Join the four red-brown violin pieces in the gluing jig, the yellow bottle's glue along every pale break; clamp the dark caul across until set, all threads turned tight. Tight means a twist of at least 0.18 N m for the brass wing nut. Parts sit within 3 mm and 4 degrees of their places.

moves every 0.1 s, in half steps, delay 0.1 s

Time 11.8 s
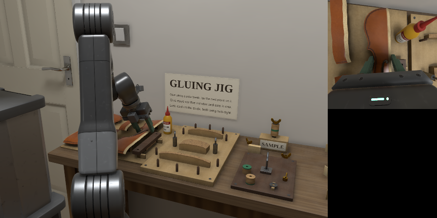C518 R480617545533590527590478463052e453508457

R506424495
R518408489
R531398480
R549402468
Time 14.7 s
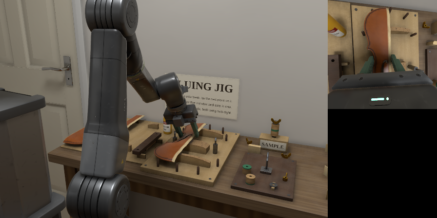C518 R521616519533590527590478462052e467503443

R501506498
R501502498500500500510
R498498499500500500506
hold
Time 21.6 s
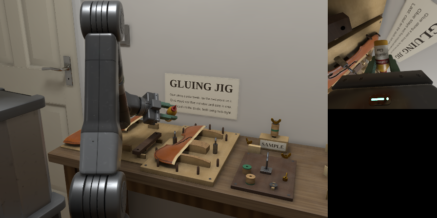C518 R510596530588532535507418557034e458506453

R516486403580552534500
R517490401581554530500
R517492401579554527500
R519496401580554526500
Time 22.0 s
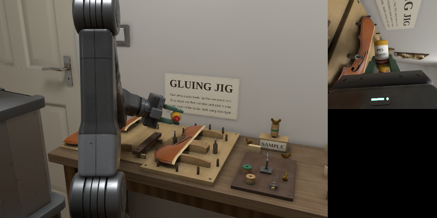C518 R513594511591535523536407502034e458503444

R517498401581556522500
R516500403582556518500
R515502406581556515500
R514508408578558512500
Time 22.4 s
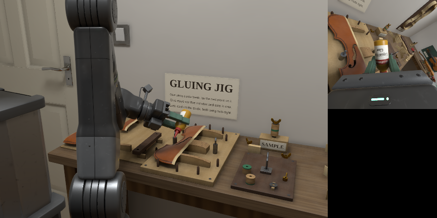C518 R516594488591540507533437429034e458499429

R512512416574556509500
R510516430569552506500
R508518444560546501500
R507522460548538499500
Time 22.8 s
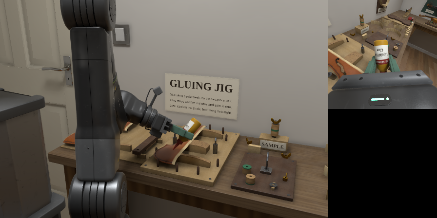C518 R519597473590544493501483401034e458499424

R505526476535528500500
R501526490521516500500
R499522498
R498512499
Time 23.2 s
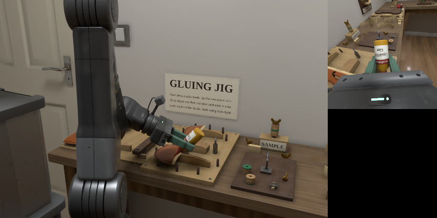C518 R519602470589545489487501401034e458499428

R501504498
hold
hold
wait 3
R501500502
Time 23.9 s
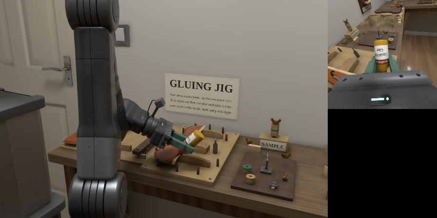C518 R519603469589545489488500401034e459500430

hold
R499500502
hold
R500498500
R500500500
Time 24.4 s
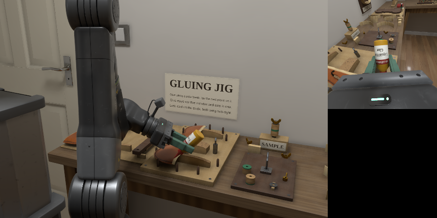C518 R519603470589545489488500401034e459500430

R501508498
R501514496499502502500
R501516496
R500512500
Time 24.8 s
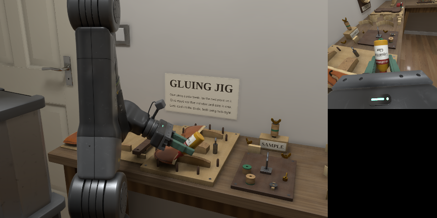C518 R519605469588546488487500401034e459500432

R502504507
R506496514
R509492517
R511492520502500501500
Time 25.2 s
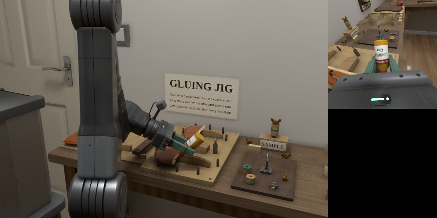C518 R520606472588546488487500401034e459500434

R511494520
R511494520502500499500
R510496522
R512498524
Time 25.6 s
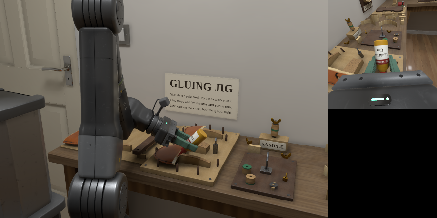C518 R522605476588546489486501401034e460501436

R514500531502502501500
R518500537502502499500
R519498541502502499500
R519498541
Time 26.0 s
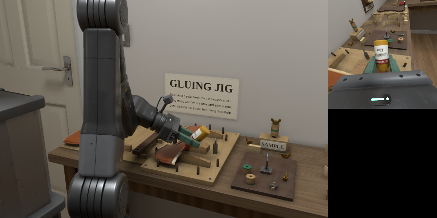C518 R526605483588546488485503401034e462502441

R519498541502500499500
R520500539504500499500
R520500539
R519500541502502501500
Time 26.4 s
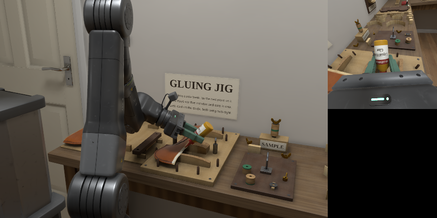C518 R530605492588546488484505401034e464504447

R519500541
R519500541502500499500
R520498539504500499500
R520498539
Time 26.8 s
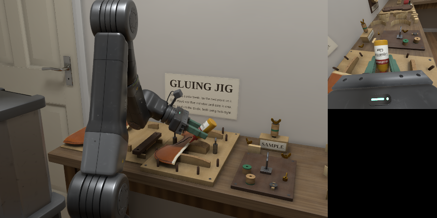C518 R535605501588546488484506402034e466507453

R519498541502500499500
R519500541502500499500
R519500541504502499500
R520498539
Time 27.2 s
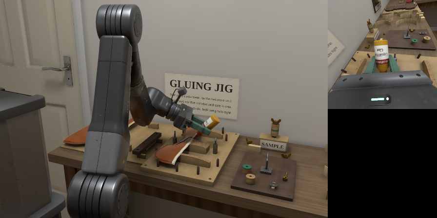C518 R539605510588546488483508402034e469510459

R520498539
R518498539502500499500
R518498539
R520498539502502499500
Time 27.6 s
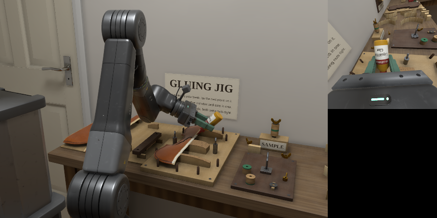C518 R543605519588546488482510402034e471513465

R520500539504502501500
R520500539
R518498539502500499500
R518498539502500499500
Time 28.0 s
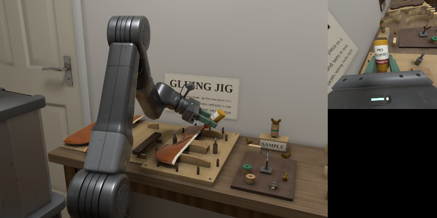C518 R548605528588546488481511403034e473517470

R517498534502500499500
R514498529
R512500524502502499500
R512500524
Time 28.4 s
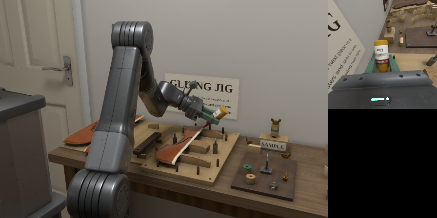C518 R551605535588546488480513403034e475521475

R512500524502500501500
R512502522502500501500
R510502522
R510504522502500499500
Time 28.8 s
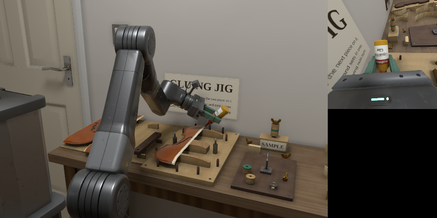C518 R554606541588546488479514403034e477525480

R509504519
R508502515
R504500507
hold
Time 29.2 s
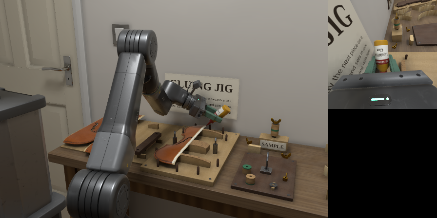C518 R556607545588546488479515403034e478527482

R499490498
R499482498
R501484498
R501494498
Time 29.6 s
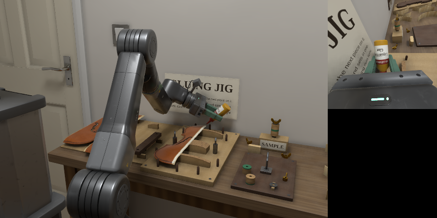C518 R556605545588546489480515403034e478526481

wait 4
R499498498
hold
hold
R497478497
R490462497
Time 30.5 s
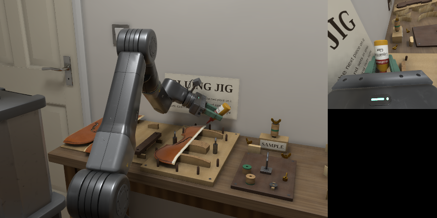C518 R556604545588546488480515403034e478526481

R473458500496498501500
R457466504488492499500
R450476506470480497500
R453484505449466497500
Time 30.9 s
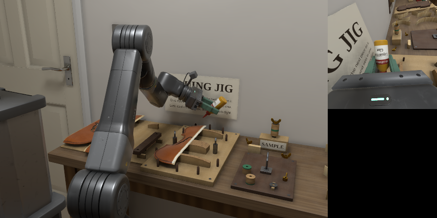C518 R551597545589545489482511402034e474523478

R452490507433456495500
R450494506425450493500
R450496506419450491500
R454498507417450490500
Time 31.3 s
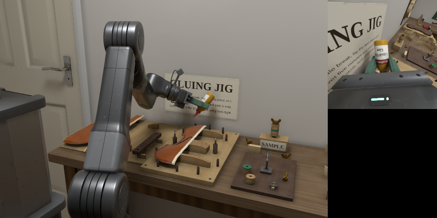C518 R540595547592539497512466407034e469520476

R456500508418450488500
R456500508417452484500
R456502508418452482500
R458504507418452480500
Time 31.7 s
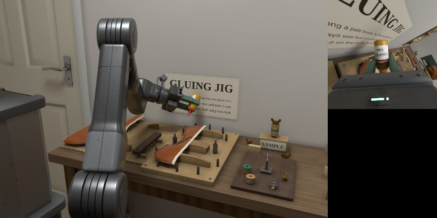C518 R530595549594533510533418453034e465518474

R458506507419454478500
R458506507417454476500
R460508507418454474500
R463508506419454472500
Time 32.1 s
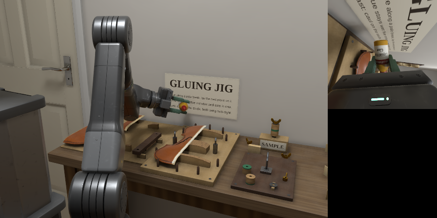C518 R521597551593528524524405520034e462517472

R463512506420456468500
R463514506422456467500
R465516506425456465500
R469518506429456465500
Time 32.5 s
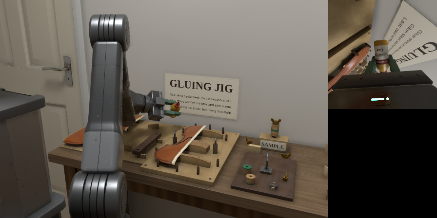C518 R513600553589527538489433573034e460516471

R474520505437460467500
R480520503444466469500
R487518502455472474500
R492520500466478480500
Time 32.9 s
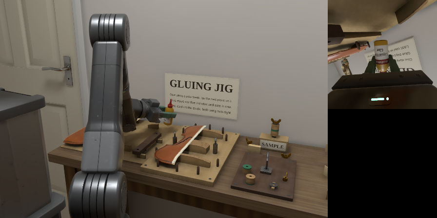C518 R507604555582527550454480586034e461516471

R496526499481488488500
R498532499493494496500
R498530499498498499500
R501522498
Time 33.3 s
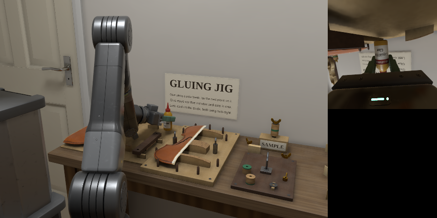C518 R506610555579528554443500582034e462518473

R501512496
R501502496500500500522
R499500498500500500500
hold
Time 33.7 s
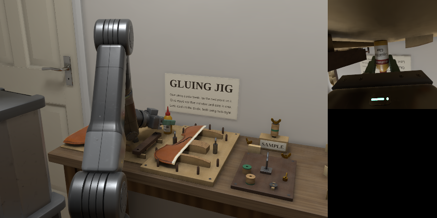C518 R506613555579528555443500582034e463519476

R501500498
hold
hold
hold
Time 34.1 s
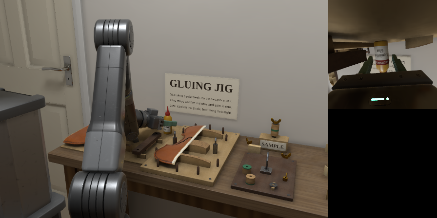C518 R506613555579528554443500582056e463519476

hold
R483494487
R467488476
R456484466
R452486463502502501493
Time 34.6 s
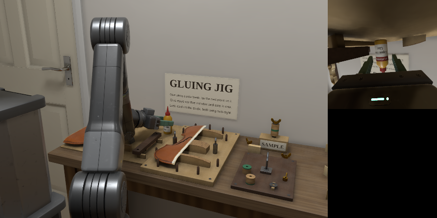C518 R501612552579528554443500582056e460518474

R455486468508510509500
R459486476513520518500
R464484487524536532500
R465484498535550546500
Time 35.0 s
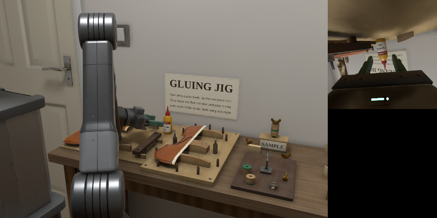C518 R492609546582532548453489587049e453515469

R466486509541556552500
R468486518541558554500
R469488522541560554500
R470490525542560554500
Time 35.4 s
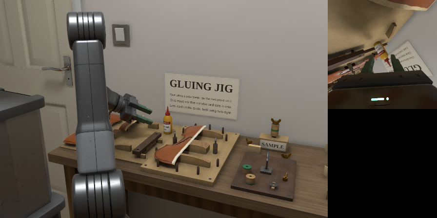C518 R484606550580555524509449586049e445514467

R469492528542558554500
R470490531542558556500
R471492535542558556500
R470492537542558554500
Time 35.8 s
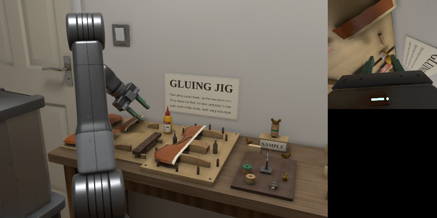C518 R477604557561578514563442551049e445515468

R470494539541558554500
R472496540541558554500
R474498540542558554500
R474500540542558554500
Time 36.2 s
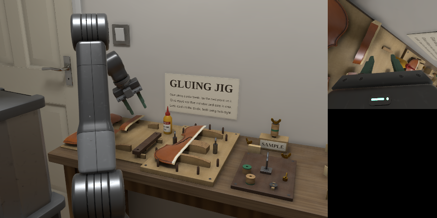C518 R471604565537591519592461507049e447515469

R477504537539554551500
R480512532535546546500
R486522521527536535500
R490528512520526525500
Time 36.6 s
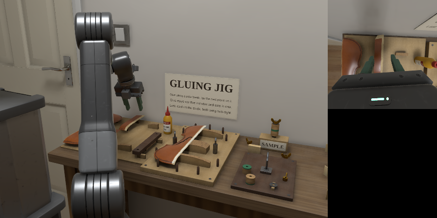C518 R466607574513592536593502463049e451515469

R494528505511514514500
R498522499
R499512496
hold
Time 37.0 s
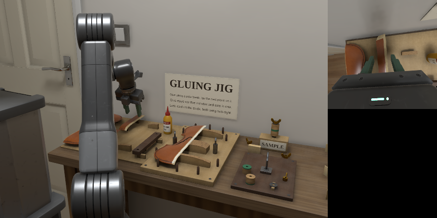C518 R465612575510591540590509457049e451515470

hold
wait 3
R498508499
R496520501502500499500
R496526501
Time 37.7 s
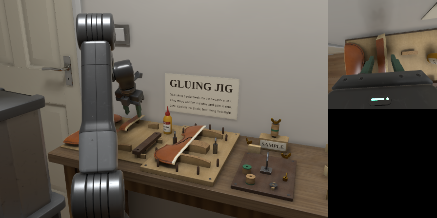C518 R465613575510591540590509457049e451516471

R498524499
R499522498
R499514498
R501504498502500501500
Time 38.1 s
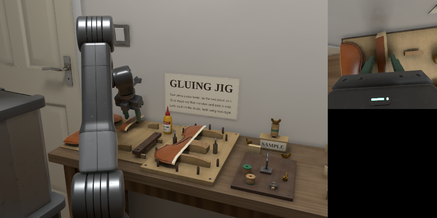C518 R464618575510591541590509457049e451517472

hold
hold
R499498498500500500478
hold
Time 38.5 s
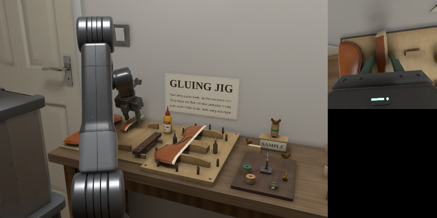C518 R464619575510591541590509457049e451517473

hold
hold
hold
hold
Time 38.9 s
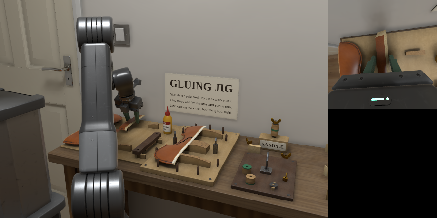C518 R464619575510591541590509457035e450517473

hold
R501498496500500500492
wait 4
R501478498
R501458496
R505436489
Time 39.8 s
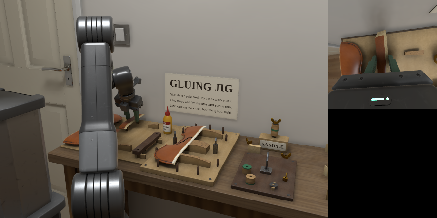C518 R464616575510591541590509457035e451517472

R512424481501500502500
R524416461
R536420440501500502500
R547432424
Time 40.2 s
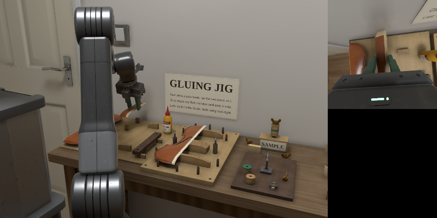C518 R469599567509590542590511458035e454509458

R552444415501500502500
R556458410
R557466406499500504500
R557476406499500504500
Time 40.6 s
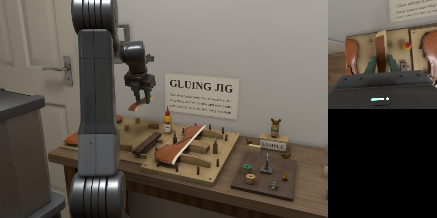C518 R479590551507590543590513458035e457503444

R559482405501500502500
R560488403501502502500
R560494403
R559500405499500502500
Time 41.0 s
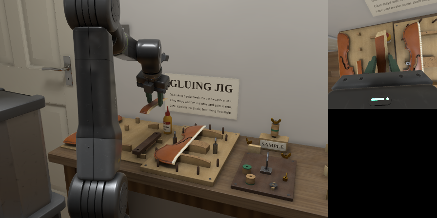C518 R491586531505590544589516458035e459499426

R559506405499500502500
R559514407499500502500
R559520407501500502500
R556530408
